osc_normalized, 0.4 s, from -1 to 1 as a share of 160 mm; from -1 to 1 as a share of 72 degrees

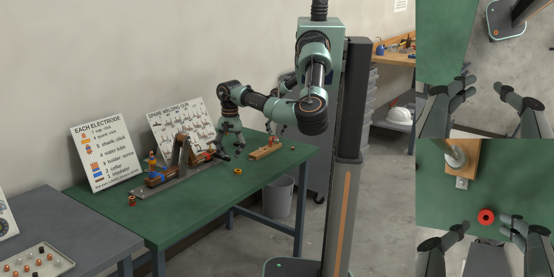R 211 -619 50, -1 0 -100, 97 -26 0, 51, tips 0 -35 145, 12 34 146, -12 33 146. L 343 363 315, -1 -2 -100, -97 25 1, 29, tips 0 24 145, 12 -22 146, -12 -22 146. Base. Camera 137 1819 940, 18 -92 -36, -98 -19 -1

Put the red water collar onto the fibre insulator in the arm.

[0.000, -0.003, -0.154, 0.000, 0.000, 0.000, 0.18, 0.000, 0.000, 0.000, 0.000, 0.000, 0.000, 0.000, 0.000, 0.000, 0.000, 0.000, 0.000, 0.000, 0.000, 0.000, 0.54, 0.000, 0.000, 0.000, 0.000, 0.000, 0.000, 0.000, 0.000, 0.000, 0.000, 0.000, 0.000]
